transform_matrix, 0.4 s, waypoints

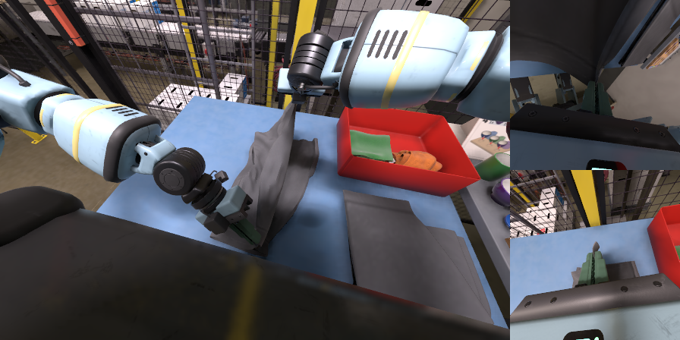R 687 18 217, 72 7 -69, 10 -100 0, 3. L 277 46 109, -23 -71 -67, 21 -71 68, 3. Base. Head 14 54. Camera 184 18 503, 56 14 -81, 25 -97 0
right matrix: 0.690 0.100 0.717 0.687 0.068 -0.995 0.072 0.018 0.721 -0.001 -0.693 0.217; gripper: 0.003
left matrix: 0.950 0.210 -0.231 0.277 -0.015 -0.707 -0.707 0.046 -0.311 0.675 -0.669 0.109; gripper: 0.003
base: 0.000 0.000 0.000
head: 0.251 0.951

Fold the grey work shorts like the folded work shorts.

right matrix: 0.754 0.069 0.653 0.687 0.077 -0.997 0.017 -0.012 0.652 0.038 -0.757 0.182; gripper: 0.001
left matrix: 0.953 0.198 -0.231 0.277 -0.005 -0.748 -0.663 0.041 -0.304 0.633 -0.712 0.093; gripper: 0.005
